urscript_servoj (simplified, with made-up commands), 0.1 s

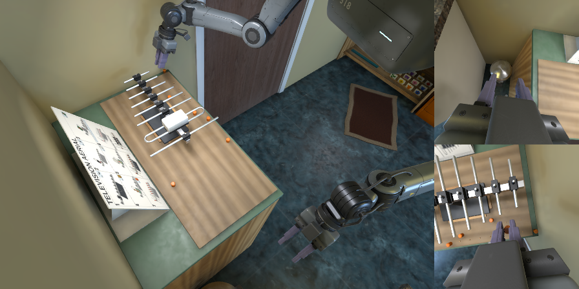R joints 15 9 57 73 -56 -74 -15, 451 -547 159, 37 7 -93, 22 -98 1, 15. L joints -34 18 -2 123 4 -51 23, 371 317 207, 63 11 -77, 17 -99 0, 44. Torso joints 653. Base. Camera 642 371 967, -25 -48 -84, -91 42 4
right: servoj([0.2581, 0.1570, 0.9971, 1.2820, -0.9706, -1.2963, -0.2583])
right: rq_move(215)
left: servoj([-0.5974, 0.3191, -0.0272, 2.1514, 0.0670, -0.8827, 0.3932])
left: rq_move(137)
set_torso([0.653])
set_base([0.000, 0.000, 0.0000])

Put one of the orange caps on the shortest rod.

right: servoj([0.3293, 0.1857, 0.9635, 1.2430, -0.9577, -1.3400, -0.2385])
right: rq_move(255)
left: servoj([-0.5975, 0.3190, -0.0269, 2.1517, 0.0661, -0.8830, 0.3937])
